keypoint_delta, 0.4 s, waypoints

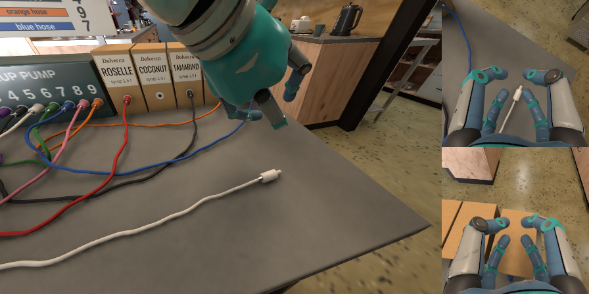R 69 0 577, -30 57 76, 81 58 -11, 27, tips 0 -20 123, 20 0 123, 0 20 124, -20 0 123. L 71 94 211, 56 70 45, 79 -61 -4, 33, tips 0 23 123, 23 0 123, 0 -23 123, -23 0 123. Base. Head 3 39. Camera 228, 0 63 78, 100 0 0

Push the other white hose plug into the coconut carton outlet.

R500499500496498501503504500t500500500i500500500m500500500r500500500 L482529473511514458501508486t500500500i500500500m500499500r499500500 B500500500 E501499
